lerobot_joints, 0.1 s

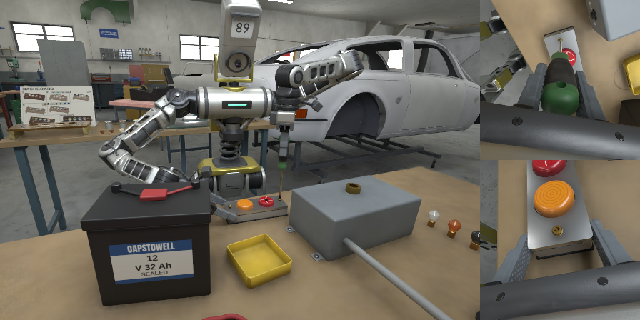R joints 40 49 -54 98 -69 61 -69, 416 -92 27, -6 84 -54, 100 7 0, 71. L joints 123 26 -110 102 -61 82 132, 405 77 206, 0 1 -100, 90 -44 0, 34. Torso joints 476. Base. Camera 1065 -220 426, -91 23 -34, 23 97 2
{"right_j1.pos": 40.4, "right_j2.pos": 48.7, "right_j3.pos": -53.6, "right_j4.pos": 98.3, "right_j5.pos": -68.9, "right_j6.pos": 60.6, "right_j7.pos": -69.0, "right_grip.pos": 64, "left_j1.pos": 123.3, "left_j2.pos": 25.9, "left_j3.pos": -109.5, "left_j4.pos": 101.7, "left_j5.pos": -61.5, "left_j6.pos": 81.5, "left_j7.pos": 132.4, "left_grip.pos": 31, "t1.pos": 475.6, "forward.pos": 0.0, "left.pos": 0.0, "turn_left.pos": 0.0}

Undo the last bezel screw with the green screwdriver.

{"right_j1.pos": 40.4, "right_j2.pos": 48.7, "right_j3.pos": -53.6, "right_j4.pos": 98.2, "right_j5.pos": -68.9, "right_j6.pos": 60.7, "right_j7.pos": -69.1, "right_grip.pos": 55, "left_j1.pos": 126.3, "left_j2.pos": 24.8, "left_j3.pos": -113.8, "left_j4.pos": 101.7, "left_j5.pos": -58.7, "left_j6.pos": 78.5, "left_j7.pos": 158.5, "left_grip.pos": 1, "t1.pos": 475.4, "forward.pos": 0.0, "left.pos": 0.0, "turn_left.pos": 0.0}
